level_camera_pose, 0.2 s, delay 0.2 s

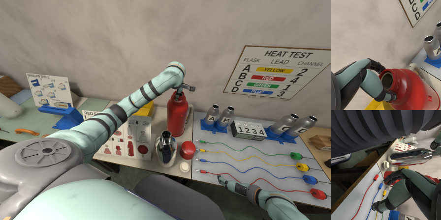R 297 641 102, 15 87 46, -95 0 31, 60, tips 12 3 104, 18 76 106, 4 76 106. L 69 393 462, 1 100 0, -27 0 -96, 51, tips 7 -7 104, 17 -70 105, 3 -71 105. Base. Head 23 46. Camera 744, -1 74 67, 100 1 0
R574660276515587546405500531060t500500500i500500500m500500500 L517598366501600500473500404051t500500500i500500500m500500500 B500500500 E500500

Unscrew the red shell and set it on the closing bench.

Ri500499500 L517599366500600500495500400036t509451483i500533491m501518496
